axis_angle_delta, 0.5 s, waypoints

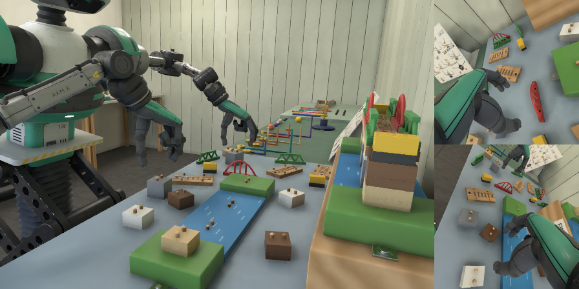R 388 -35 138, 1 0 -100, 36 93 0, 59, tips 15 10 124, 24 84 126, 6 83 125, -10 40 66, -21 39 60. L 441 333 106, 2 0 -100, -92 -38 -1, 65, tips 16 -6 124, 24 -87 125, 6 -87 125, -10 -40 66, -21 -39 59. Base. Camera 770 -601 331, -38 89 -23, 92 40 2

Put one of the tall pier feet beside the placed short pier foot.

right position: -6.3 10.0 -5.8; rotation: 0.02 0.00 1.00 23.6; gripper: 5.8; thumb: 0.0 0.0 0.0; index: 0.0 -0.1 0.0; middle: 0.0 0.0 0.0; ring: 0.0 0.0 0.0; little: 0.0 0.0 0.0
left position: -5.4 11.3 -1.6; rotation: -0.01 0.01 1.00 33.9; gripper: 6.5; thumb: 0.0 0.0 0.0; index: 0.0 0.0 0.0; middle: 0.0 0.0 0.0; ring: 0.0 0.0 0.0; little: 0.0 0.0 0.0
base: 0.0 0.0 0.0
